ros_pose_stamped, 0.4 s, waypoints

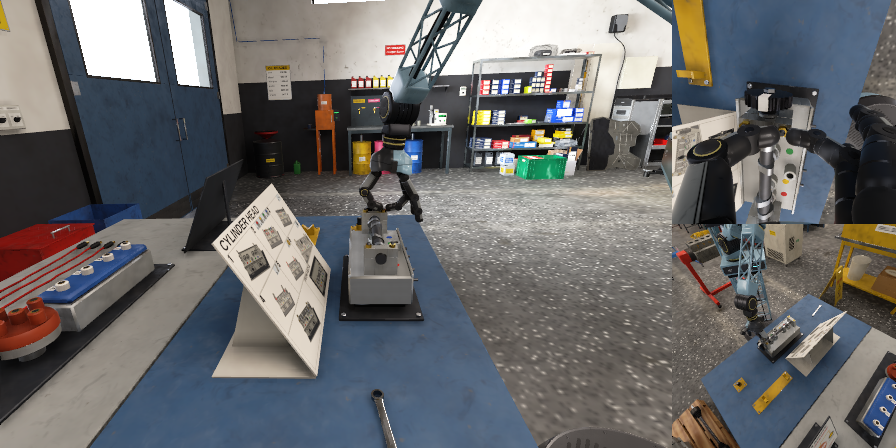R 749 120 172, 12 4 -99, -78 -61 -12, 6, tips 0 -17 160, 30 94 176, 0 13 160, -30 96 176. Base. Camera 256 944 465, 60 -73 -33, -78 -62 -3
pose: {position: {x: 0.7492, y: 0.1198, z: 0.1716}, orientation: {x: -0.896, y: 0.439, z: -0.046, w: 0.044}}
gripper: {position: 0.0064}
thumb: {thumb_x: 0.0000, thumb_y: -0.0172, thumb_z: 0.1599}
index: {index_x: 0.0303, index_y: 0.0941, index_z: 0.1759}
middle: {middle_x: 0.0000, middle_y: 0.0125, middle_z: 0.1603}
ring: {ring_x: -0.0303, ring_y: 0.0957, ring_z: 0.1762}
base: {forward: 0.0000, left: 0.0000, turn_left: 0.000}

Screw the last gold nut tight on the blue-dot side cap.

pose: {position: {x: 0.7495, y: 0.1198, z: 0.1696}, orientation: {x: -0.896, y: 0.439, z: -0.046, w: 0.042}}
gripper: {position: 0.0090}
thumb: {thumb_x: 0.0000, thumb_y: -0.0191, thumb_z: 0.1598}
index: {index_x: 0.0303, index_y: 0.0942, index_z: 0.1758}
middle: {middle_x: 0.0000, middle_y: 0.0135, middle_z: 0.1603}
ring: {ring_x: -0.0303, ring_y: 0.0960, ring_z: 0.1759}
